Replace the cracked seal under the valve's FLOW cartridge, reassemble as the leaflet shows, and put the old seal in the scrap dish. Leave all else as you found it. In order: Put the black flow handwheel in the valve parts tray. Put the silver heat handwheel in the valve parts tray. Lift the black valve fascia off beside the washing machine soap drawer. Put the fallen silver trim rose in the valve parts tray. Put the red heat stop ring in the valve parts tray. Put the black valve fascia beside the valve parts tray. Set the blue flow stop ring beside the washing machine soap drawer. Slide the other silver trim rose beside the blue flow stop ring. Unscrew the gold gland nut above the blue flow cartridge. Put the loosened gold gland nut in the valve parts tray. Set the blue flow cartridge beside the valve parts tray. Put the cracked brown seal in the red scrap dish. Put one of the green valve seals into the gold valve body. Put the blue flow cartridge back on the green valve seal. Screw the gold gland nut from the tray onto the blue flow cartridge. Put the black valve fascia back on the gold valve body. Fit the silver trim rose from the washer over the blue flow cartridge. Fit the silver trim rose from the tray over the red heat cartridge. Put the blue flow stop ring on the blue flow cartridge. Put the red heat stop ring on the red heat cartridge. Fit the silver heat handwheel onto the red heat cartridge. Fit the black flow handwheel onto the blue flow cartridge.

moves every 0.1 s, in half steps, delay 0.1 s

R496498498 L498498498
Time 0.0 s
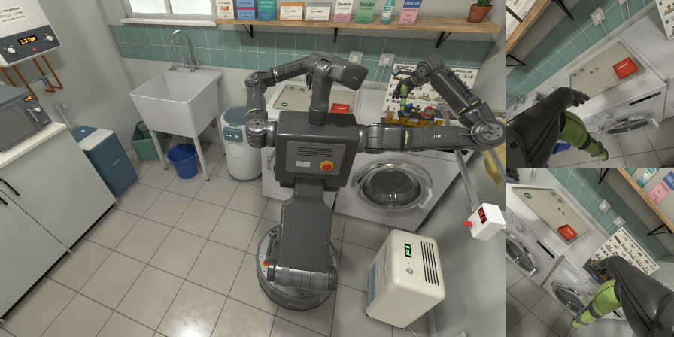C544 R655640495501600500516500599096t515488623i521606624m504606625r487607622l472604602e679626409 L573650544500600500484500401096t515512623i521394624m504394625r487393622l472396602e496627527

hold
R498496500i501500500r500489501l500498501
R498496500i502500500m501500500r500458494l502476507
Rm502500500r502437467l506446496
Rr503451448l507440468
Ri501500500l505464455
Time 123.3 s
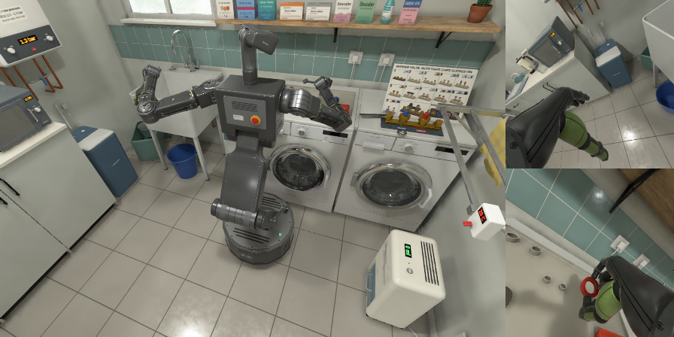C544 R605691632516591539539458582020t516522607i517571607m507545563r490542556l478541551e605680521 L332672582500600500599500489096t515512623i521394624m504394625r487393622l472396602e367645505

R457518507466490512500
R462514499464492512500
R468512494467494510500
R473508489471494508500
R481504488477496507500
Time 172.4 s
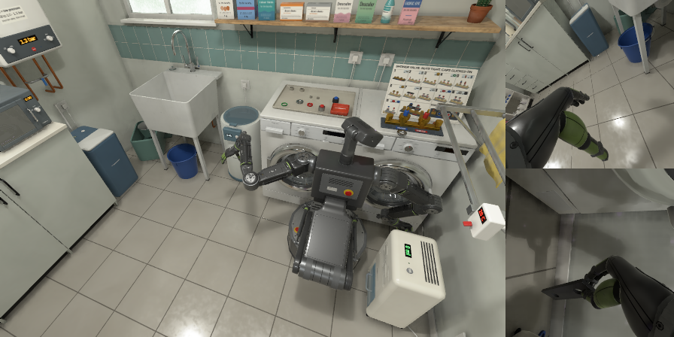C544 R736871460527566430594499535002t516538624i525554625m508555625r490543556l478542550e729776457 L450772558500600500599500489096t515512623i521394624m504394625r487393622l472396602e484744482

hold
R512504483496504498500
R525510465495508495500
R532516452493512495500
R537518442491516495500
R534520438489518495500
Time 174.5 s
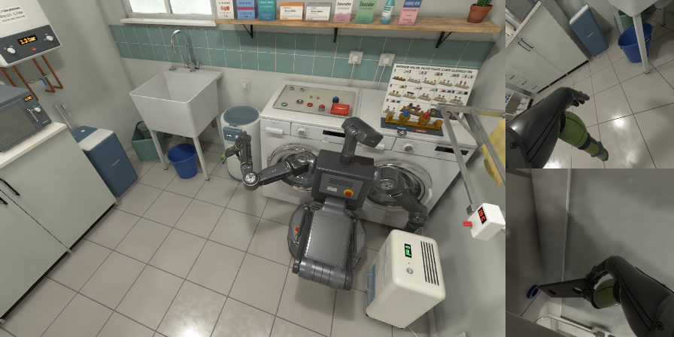C544 R746886409484541410598496481002t516538624i523555625m508555625r490543556l478542550e716792454 L450772558500600500599500489096t515512623i521394624m504394625r487393622l472396602e484744482

hold
hold
R500496500
R498496500
hold
hold
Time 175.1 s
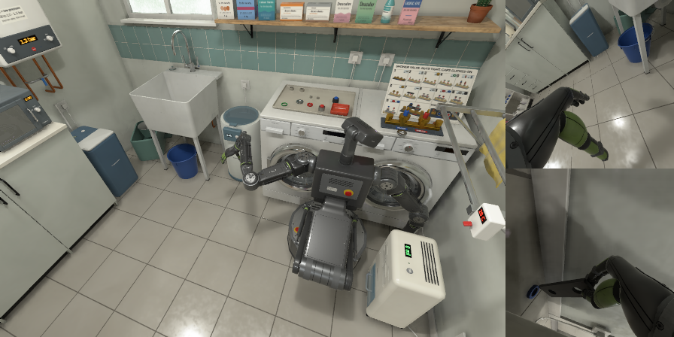C544 R746886409484541410598496481002t516538624i523555625m508555625r490543556l478542550e716792454 L450772558500600500599500489096t515512623i521394624m504394625r487393622l472396602e484744482

hold
R497496492498502502500
R494494485498504504500t502523490i499488496m498488494
R494496485499506506500
R492502487
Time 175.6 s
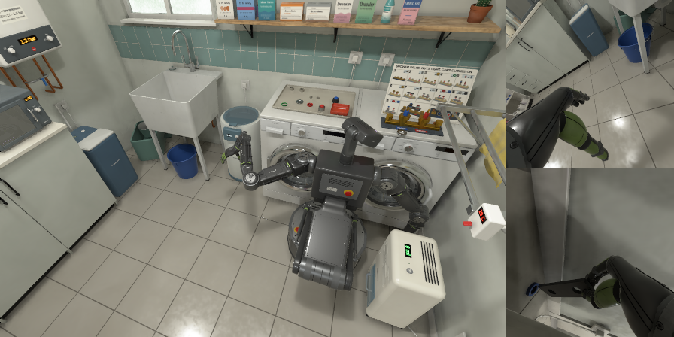C544 R745885408483540410598497480002t516538624i523555625m507555625r490543556l478542550e717791453 L450772558500600500599500489096t515512623i521394624m504394625r487393622l472396602e484744482

R493508489500504504500
R495514493
R498516498
R500516502
hold
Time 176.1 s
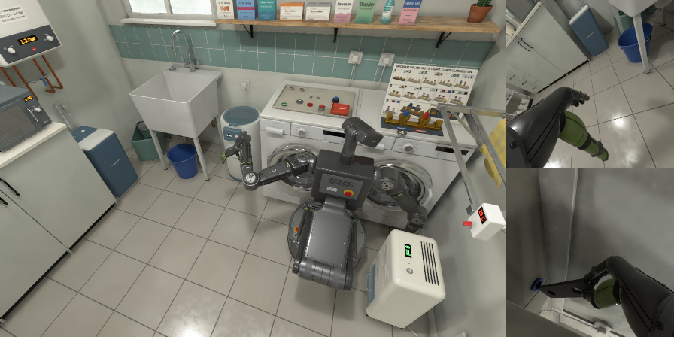C544 R743888405479540411597500477002t516538624i525555626m507555625r490543556l478542550e714794453 L450772558500600500599500489096t515512623i521394624m504394625r487393622l472396602e484744482

R500502502
hold
hold
R503498506
R506498517
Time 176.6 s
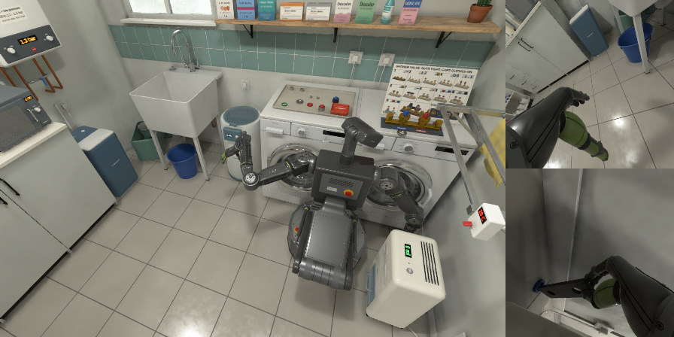C544 R744889405479540411597500477002t516538624i525555626m507555625r490543556l478542550e712795454 L450772558500600500599500489096t515512623i521394624m504394625r487393622l472396602e484744482

R509500527500498500500t501523490i497489495
R510500535500496500500
R509498541500494500500
R506496545502492500500
R504494547504490499500
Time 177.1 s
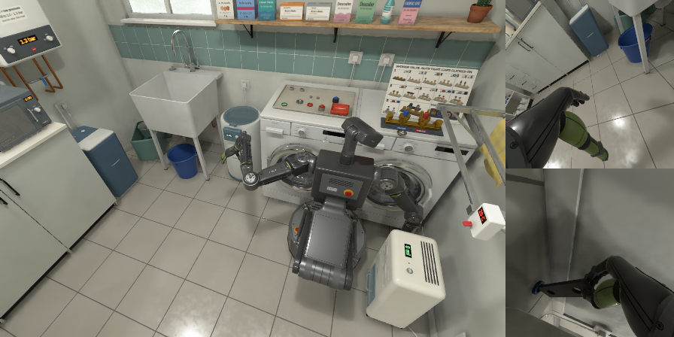C544 R746889413481540410598500479002t516538624i525555625m507555625r490543556l478542550e713795457 L450772558500600500599500489096t515512623i521394624m504394625r487393622l472396602e484744482

R502494547504490499500
R500496546502488500500
R500496546502486500500
R499496542504484499500e510492513
R497496542504484499500
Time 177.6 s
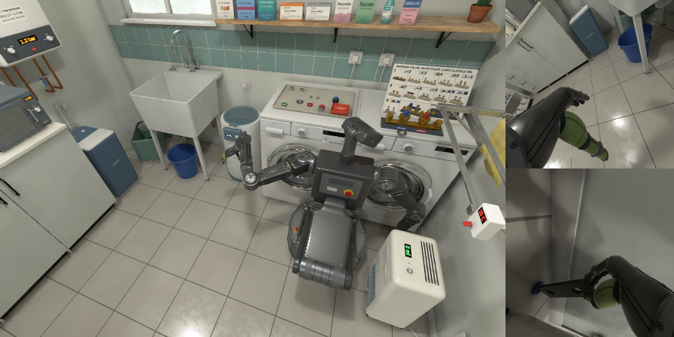C544 R746889426491543410600500490002t516538624i525555625m507555625r490543556l478542550e716793459 L450772558500600500599500489096t515512623i521394624m504394625r487393622l472396602e484744482

R495496540502484500500
R494496535502484500500
R492496531502484500500
R490496531504484500500
R490496531504484500500
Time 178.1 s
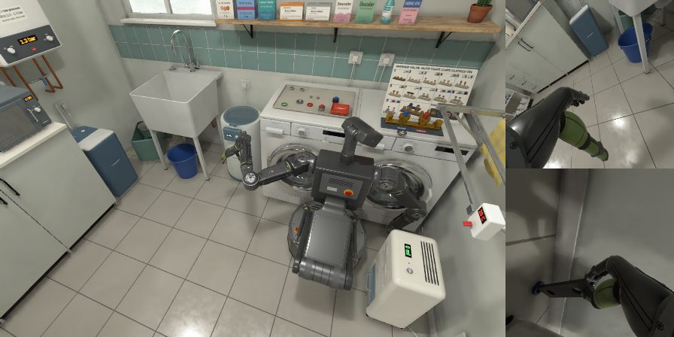C544 R745888436506546412600499506002t516538624i525555625m507555625r490543556l478542550e718791462 L450772558500600500599500489096t515512623i521394624m504394625r487393622l472396602e484744482

R490496529502484500500
R489496527502484500500
R485498524502486500500
R483496526502484500500
R481496526504484500500
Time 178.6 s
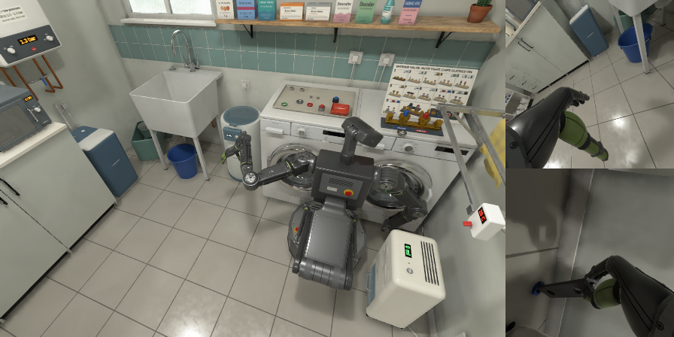C544 R743887444519549415598499521002t516538624i525555625m507555625r490543556l478542550e719791462 L450772558500600500599500489096t515512623i521394624m504394625r487393622l472396602e484744482

R477496523504484500500
R475496523504484500500
R473496523502486502500
R475498519502488502500
R480498516502488500500
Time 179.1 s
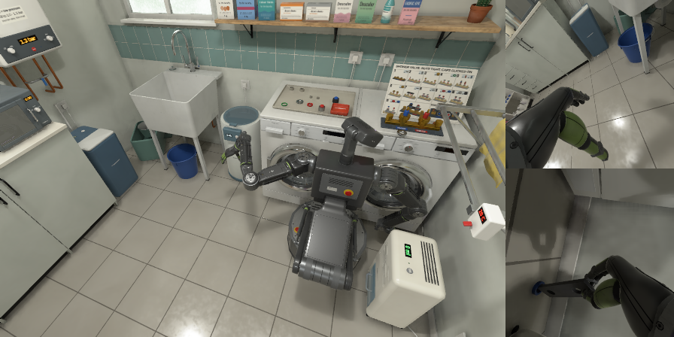C544 R737887451531552420593499536002t516538624i525555625m507555625r490543556l478542550e719791463 L450772558500600500599500489096t515512623i521394624m504394625r487393622l472396602e484744482

R485498510502492500500
R491498505
hold
hold
hold
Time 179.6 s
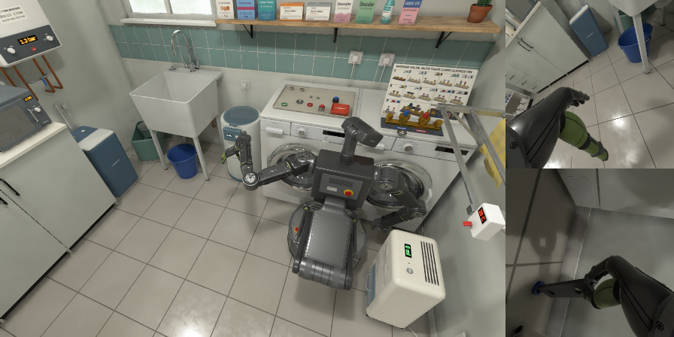C544 R733887454535553423591499541002t516538624i525555625m507555625r490543556l478542550e718792463 L450772558500600500599500489096t515512623i521394624m504394625r487393622l472396602e484744482

B500501500
Rt500523490i497490496 B500506500
B500517500
B499530501
B499541501
B499550501
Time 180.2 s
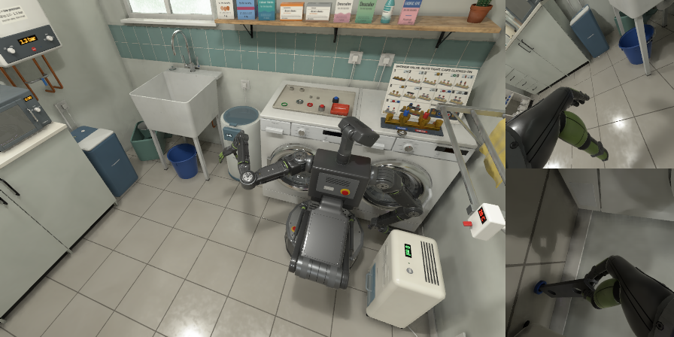C544 R725887457535553423591499541002t516538624i524555625m507555625r490543556l478542550e707792467 L441772561500600500599500489096t515512623i521394624m504394625r487393622l472396602e473744485

B499557501
B499561502
B499562502
B499562501
B499561501
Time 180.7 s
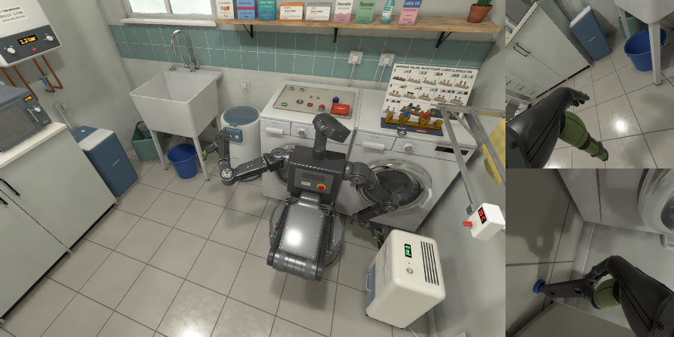C544 R697887467536553423591499542002t516538624i524555625m507555625r490543556l478542550e682792476 L413772570500600500599500490096t515512623i521394624m504394625r487393622l472396602e448744493

B499556501
B500547501
B500538501
B500527501
B499515501
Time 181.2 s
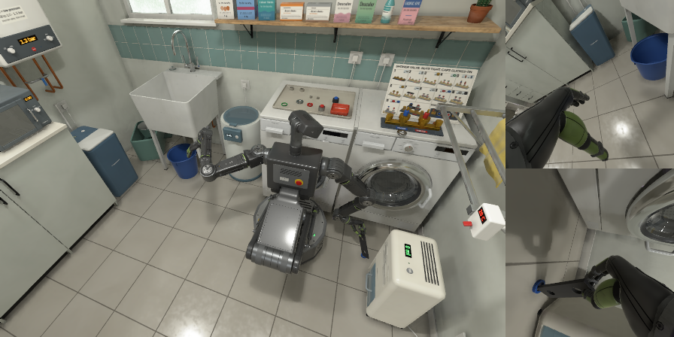C544 R671886477536553423591499542002t516538624i524555625m507555625r490543556l478542550e655792486 L386773578500600500600500490096t515512623i521394624m504394625r487393622l472396602e421744502

B498506500
B493507500
B486515500
B478525500
B472533500
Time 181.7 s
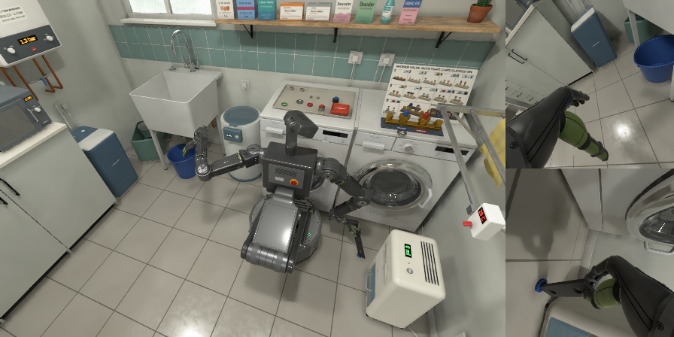C544 R663887476536553423591499542002t516538624i524555625m507555625r490543556l478542550e647792485 L379772577500600500600500490096t515512623i521394624m504394625r487393622l472396602e413744501

B466539500
B462543500
B459547500
B458548501
B458548501
